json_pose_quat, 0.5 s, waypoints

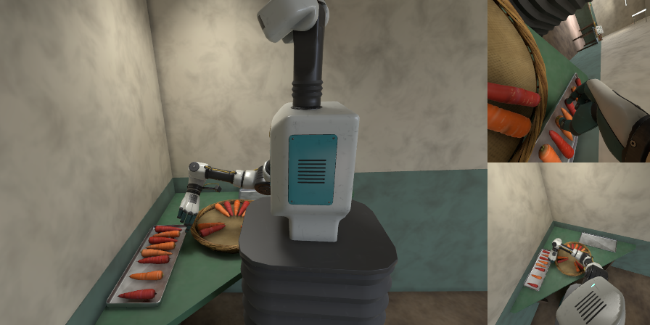R 434 -307 96, 36 19 -91, -30 95 8, 20, tips 15 23 124, 15 71 125, 6 44 74, -10 40 66, -21 40 60. Base. Camera 46 610 717, 14 -93 -34, -99 -13 -5
{"arm": {"position": [0.434, -0.307, 0.096], "rotation": [0.196, -0.141, 0.968, 0.072], "gripper": 0.020, "thumb": [0.015, 0.023, 0.124], "index": [0.015, 0.071, 0.125], "middle": [0.006, 0.044, 0.074], "ring": [-0.010, 0.040, 0.066], "little": [-0.021, 0.040, 0.060]}, "base": [0.000, 0.000, 0.000]}

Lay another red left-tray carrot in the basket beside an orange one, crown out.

{"arm": {"position": [0.496, -0.199, 0.083], "rotation": [0.206, -0.059, 0.977, 0.016]}}
